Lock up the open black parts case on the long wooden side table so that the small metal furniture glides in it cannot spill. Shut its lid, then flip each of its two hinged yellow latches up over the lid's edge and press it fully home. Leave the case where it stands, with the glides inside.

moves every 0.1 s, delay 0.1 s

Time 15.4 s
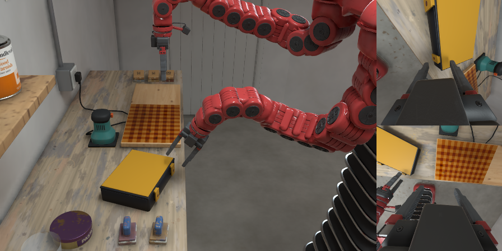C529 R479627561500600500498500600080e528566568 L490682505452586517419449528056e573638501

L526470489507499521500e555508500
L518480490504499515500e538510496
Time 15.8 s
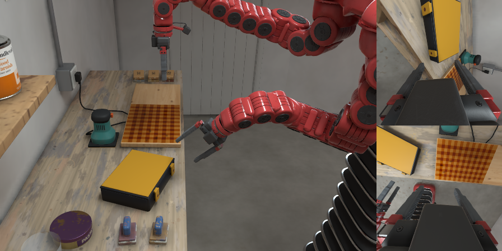C529 R479627561500600500498500600080e527566568 L500670502432569524435428522080e591639503

hold
hold
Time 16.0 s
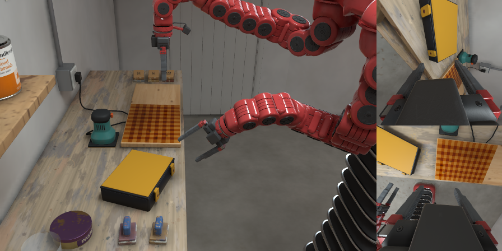C529 R479627561500600500498500600080e527566568 L501670502430567524437426522080e593640502

L501498499
hold
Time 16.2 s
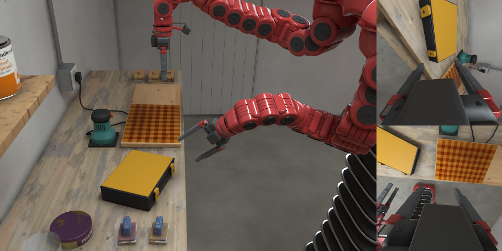C529 R479627561500600500498500600080e527566568 L501670502430567524437426522080e593640502

hold
hold
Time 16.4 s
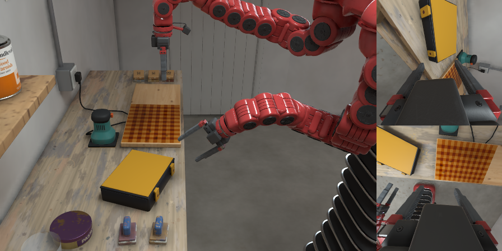C529 R479627561500600500498500600080e527566568 L501669502429567524437426522080e593640502

hold
hold
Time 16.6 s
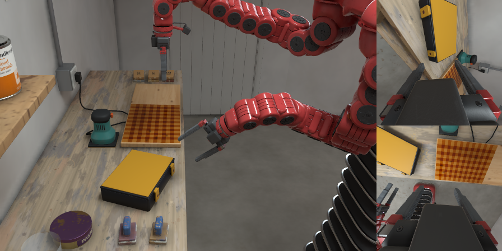C529 R479627561500600500498500600080e527566568 L501669502429567524437426522080e593640502

hold
hold
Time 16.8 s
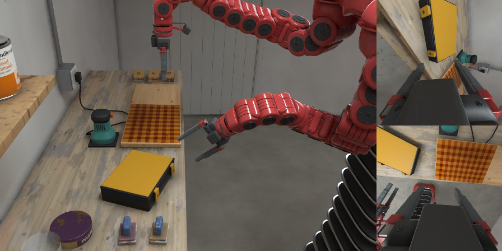C529 R479627561500600500498500600080e527566568 L501669502429567524437426522080e593640502

done
